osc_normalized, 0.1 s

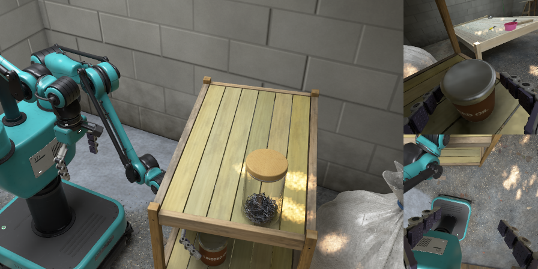R 443 -171 286, 0 0 -100, 0 -100 0, 116. L 850 -101 54, 87 -30 -39, -33 -94 0, 116. Camera 1157 -829 1123, -34 70 -62, 90 44 0

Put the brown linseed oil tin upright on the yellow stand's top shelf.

[0.000, 0.000, 0.000, 0.000, 0.000, 0.000, -1.00, 0.000, 0.000, 0.000, 0.000, 0.000, 0.000, -1.00]
